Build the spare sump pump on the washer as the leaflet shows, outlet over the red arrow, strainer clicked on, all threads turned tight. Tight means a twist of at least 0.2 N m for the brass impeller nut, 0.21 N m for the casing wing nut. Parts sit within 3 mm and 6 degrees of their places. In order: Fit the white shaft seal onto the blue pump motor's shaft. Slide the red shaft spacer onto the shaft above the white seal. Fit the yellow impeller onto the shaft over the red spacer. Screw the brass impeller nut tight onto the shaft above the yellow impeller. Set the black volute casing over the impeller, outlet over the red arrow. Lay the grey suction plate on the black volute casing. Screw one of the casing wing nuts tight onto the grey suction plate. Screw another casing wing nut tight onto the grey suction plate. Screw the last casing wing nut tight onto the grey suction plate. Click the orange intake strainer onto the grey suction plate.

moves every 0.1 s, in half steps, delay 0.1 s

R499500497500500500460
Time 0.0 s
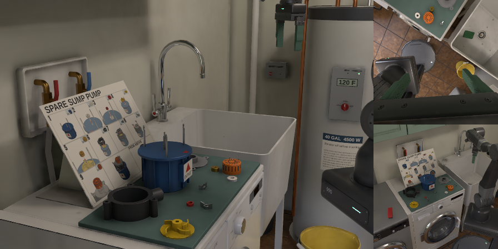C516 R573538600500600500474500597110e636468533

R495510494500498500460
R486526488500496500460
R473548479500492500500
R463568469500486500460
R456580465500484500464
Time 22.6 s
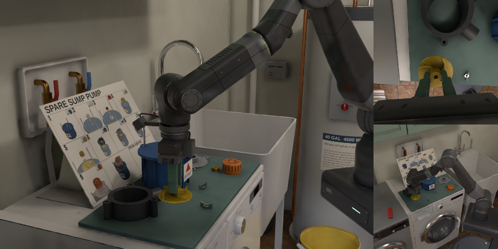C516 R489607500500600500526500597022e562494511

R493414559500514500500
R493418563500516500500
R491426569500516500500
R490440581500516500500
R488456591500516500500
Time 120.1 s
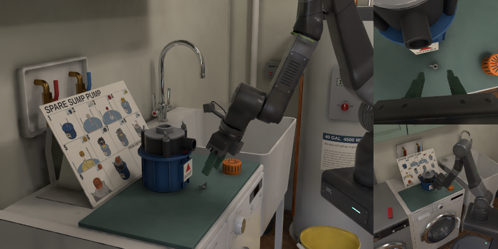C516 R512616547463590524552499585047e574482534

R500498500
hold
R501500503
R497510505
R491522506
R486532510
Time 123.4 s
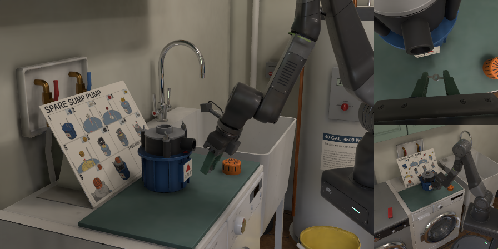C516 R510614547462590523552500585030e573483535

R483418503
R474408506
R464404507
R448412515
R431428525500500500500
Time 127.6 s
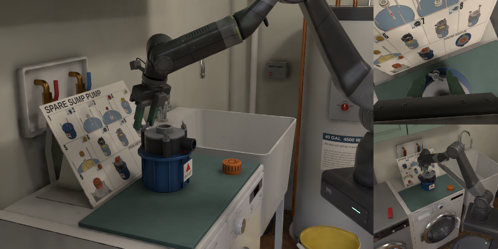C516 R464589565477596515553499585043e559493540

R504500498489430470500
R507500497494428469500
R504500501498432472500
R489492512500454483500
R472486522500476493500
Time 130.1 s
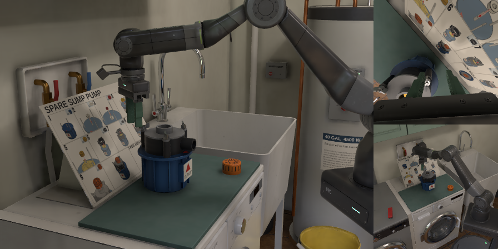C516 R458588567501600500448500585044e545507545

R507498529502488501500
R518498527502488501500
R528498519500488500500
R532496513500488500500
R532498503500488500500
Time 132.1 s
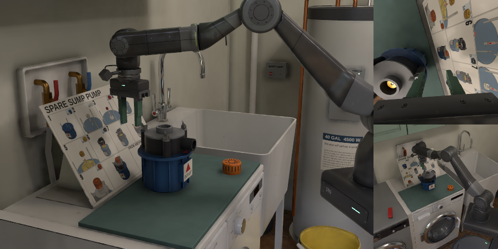C516 R456589569500600499416501555044e543509546

R531498512500488500500
R529498501500488500500
R526498487501488498500
R522498476501486498500
R511498466500486500500
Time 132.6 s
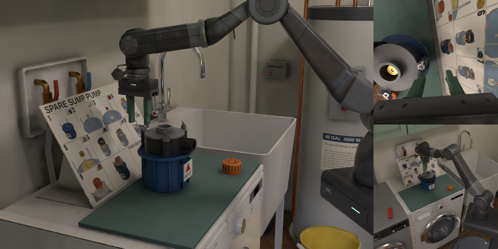C516 R462589572500600500411500545043e548504547

R502498462500488500500
R490498462500488500500
R480498462500488500500
R475498473500488500500
R475498487500490500500
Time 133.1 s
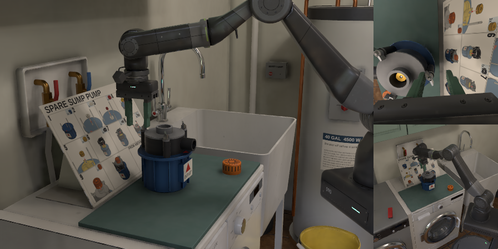C516 R461589563500600501406500534043e547504543

R476498503499490502500
R479498512499488502500
R488500524500488500500
R498498530500488500500
R507498532500488500500
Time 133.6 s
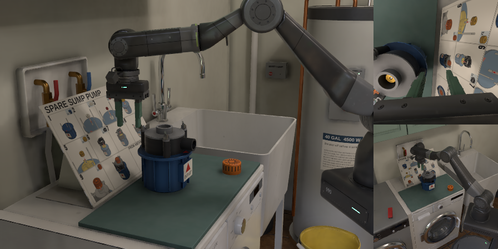C516 R455589564500600500403500524044e543509543

R516498530500488500500
R524498522500488500500
R528498509502488501500
R528498495502488501500
R527498482500488500500
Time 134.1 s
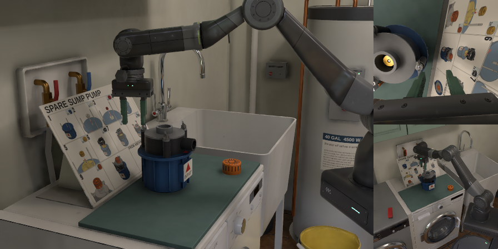C516 R458589570500600500401500513043e545506546

R522498469500488500500
R516500460501488498500
R519506472
R521510490
R516506501
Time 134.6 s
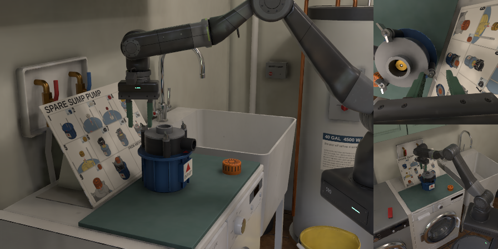C516 R463590564500600501400500503043e549502543

R509502501
hold
hold
R501498498499500502460
R501498498499500502460
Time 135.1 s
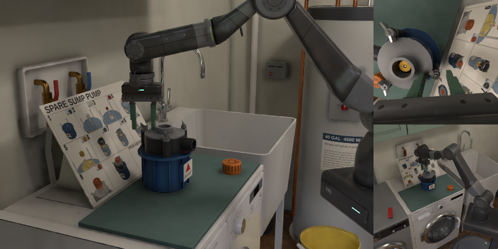C516 R465591565500600500400500503043e550501543

R503498499500500500460
hold
R503498499500500500476
R501498498
R501498498500506500500
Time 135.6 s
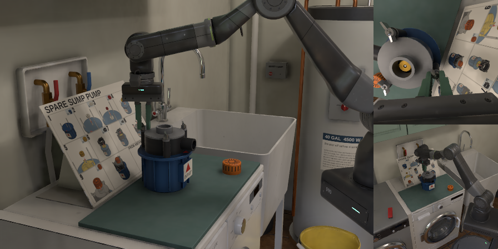C516 R465591565500600500400500503014e550501544

R501498498500546500500
R501498498500588500500
R501498498500608500500
R501498498500612500500
R501498498502612501500
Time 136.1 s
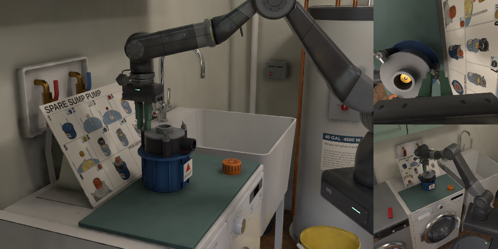C516 R465591565500600500416500554014e550501544

R500498500502612501500
R498498499500612500500
R498498499500610500500
R498498499501590503500
R500498500501570503500
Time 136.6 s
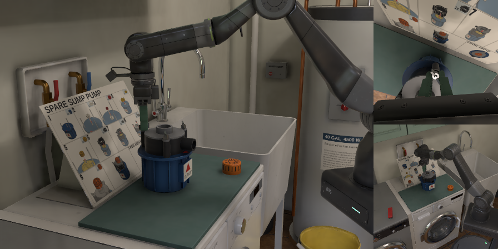C516 R465591564501600500503500600014e550501543

R500498500502560501500
R500498500502556501500
R500498500502536501500
hold
hold
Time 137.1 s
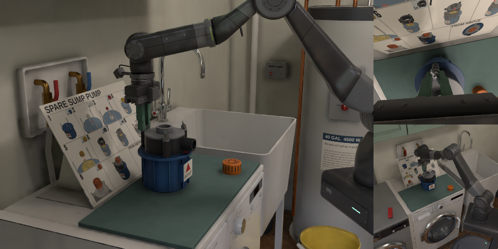C516 R465591564501600500550500587014e550501543

R500498500501504503525
hold
hold
R500498500500504500500
hold
hold
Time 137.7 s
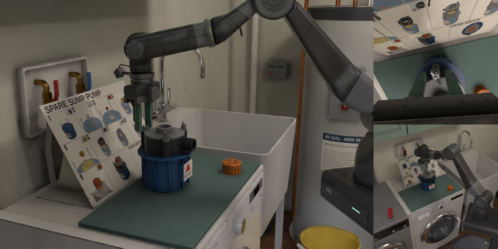C516 R465591565501600500552500586039e550501543

R503494499
R504478501
R512460501502500501535
R540458509
R571466517
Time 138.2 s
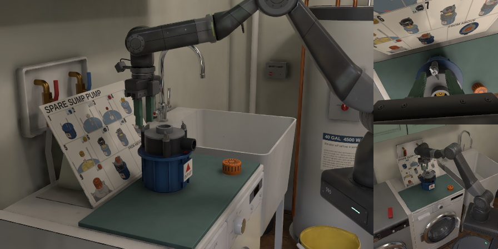C516 R467586565500600500552500585039e552499543

R591478524
R598490527
R601498526
R599502525
R599508525
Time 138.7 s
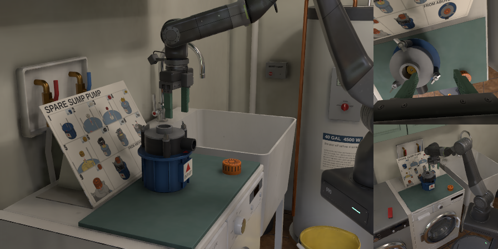C516 R491582572500600500552500585074e570485546

R597518526
R591534524
R584550522
R574564520
R565574516
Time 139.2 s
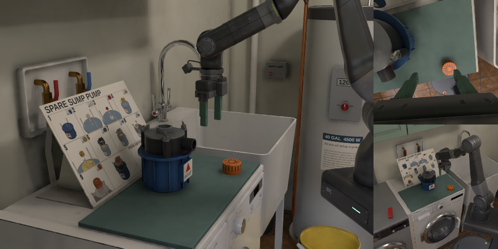C516 R516592579500600500552500585074e583478548

R559580514
R554578513
R541560511
R530542506
R518520503
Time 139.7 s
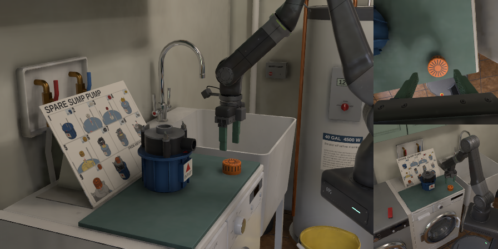C516 R529611582500600500552500585074e579480552

hold
hold
hold
R501520498
R501542498
R501548498
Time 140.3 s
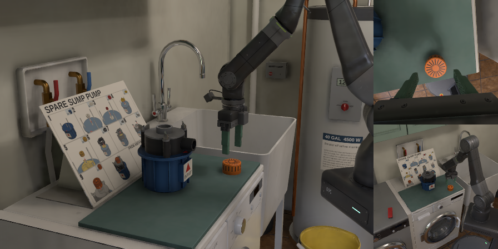C516 R530615583500600501552500585074e577481553

R503542499
R503536499
R501530498
R501518498
hold
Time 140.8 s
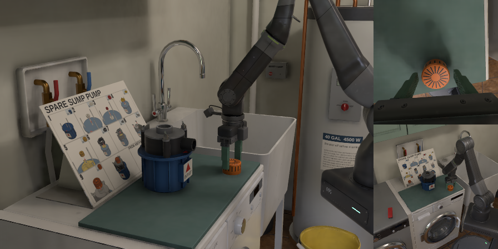C516 R530626583500600500552499585074e568487555

hold
R503498499500500500460
R503498499500500500460
R501498498500500500460
hold
R503498499500500500460
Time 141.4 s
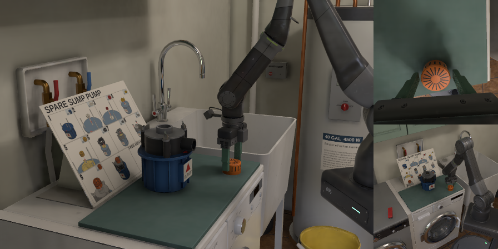C516 R530627583500600500552500585057e567488555

R503498499500500500490
R501498498500500500490
R501500498500500500490
hold
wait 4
R501478498
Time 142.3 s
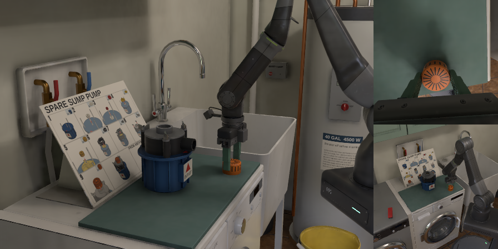C516 R530627583500600500552500585057e567488555

R496454495
R482428490
R470412484
R463406479
R460406477
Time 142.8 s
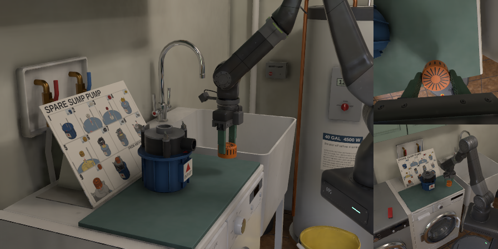C516 R525610580500600500552499585057e576482552

R460406477
R458406476
R452412474
R445420471
R432438465
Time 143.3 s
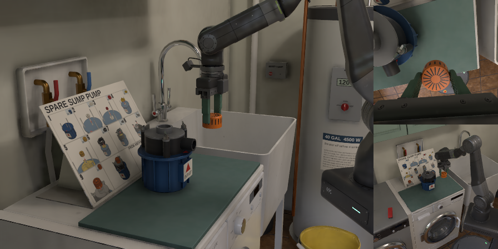C516 R513585574500600500552499585057e585477546

R419456459
R412476456
R410492454499500502500
R414500455
R425502460
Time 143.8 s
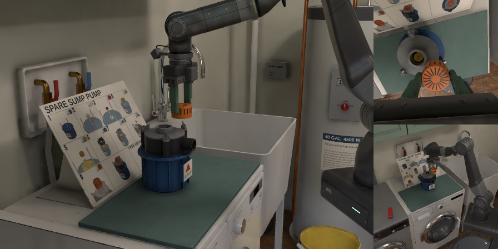C516 R490577563501600500552499585057e574482542

R452508474
R479516488
R495512497
hold
hold
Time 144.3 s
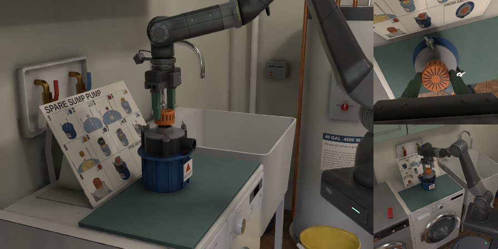C516 R480580558500600500552500585057e565488540

R503506499
R503516499
R503518499
R503516499
R503518499
R503520499
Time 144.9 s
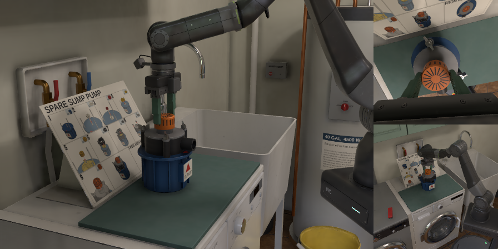C516 R480584558500600500552500585057e564489540

R503518499
R503514499
R503520499
R501524498
R503524499
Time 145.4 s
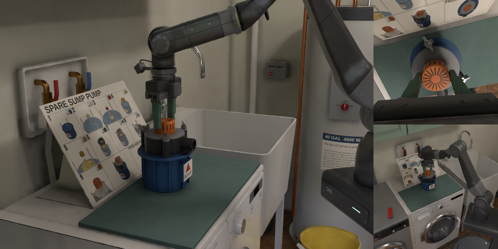C516 R480587558500600500552500585057e563489540

R503524499
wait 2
R503516499
R503508499
R503500499
R503494499
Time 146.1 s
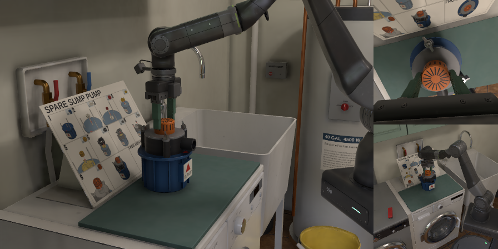C516 R480587558500600500552500585057e563490540

R503492499
hold
hold
R503494499
R503498499500500500517
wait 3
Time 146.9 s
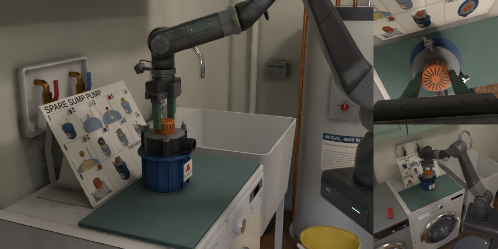C516 R480587558500600500552500585057e563489540

hold
hold
R501496498
R504478498
R506456499
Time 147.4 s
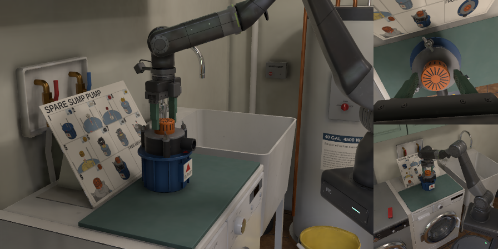C516 R480587558500600500552500585074e563489540

R514430497
R527414497
R548414494
R565428494
R561446493
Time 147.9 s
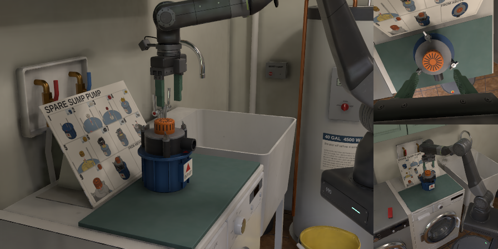C516 R486569557500600500552500585074e573482540

R545464495
R522482496
hold
hold
hold
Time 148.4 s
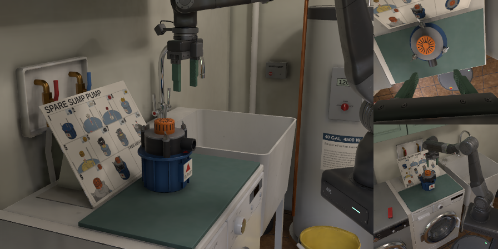C516 R495560556500600500552500585074e583477539

hold
hold
hold
hold
hold
